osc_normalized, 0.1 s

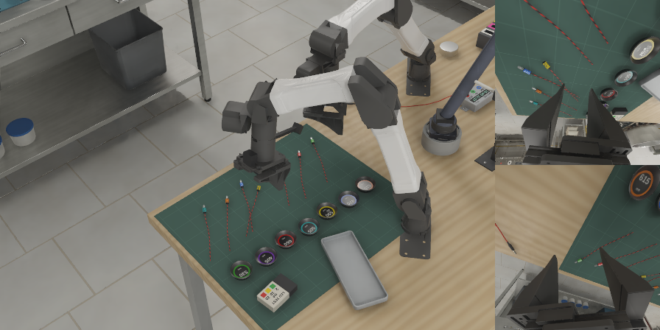R 261 53 95, 1 -2 -100, 2 100 -2, 75. L 405 272 71, 6 24 -97, -80 60 10, 44. Camera 174 1336 1187, 19 -69 -69, -98 -20 -7

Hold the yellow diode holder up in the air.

[0.000, 0.000, 0.000, 0.000, 0.000, 0.000, -1.00, 0.043, -0.035, -0.016, 0.026, -0.025, 0.106, -0.07]
